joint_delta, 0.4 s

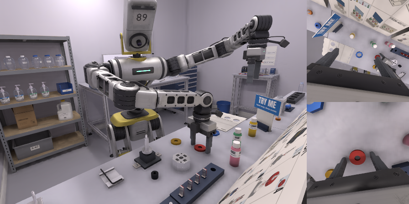R joints 79 -5 -95 72 -99 83 -15, 416 101 14, 0 0 -100, 100 6 0, 70. L joints 121 56 -101 84 -74 106 -131, 460 341 281, 0 0 -100, 34 -94 0, 110. Torso joints 422. Base. Camera 860 -354 394, -84 45 -28, 48 87 -4

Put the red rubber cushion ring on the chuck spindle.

R499500499501499499502473 B500500500
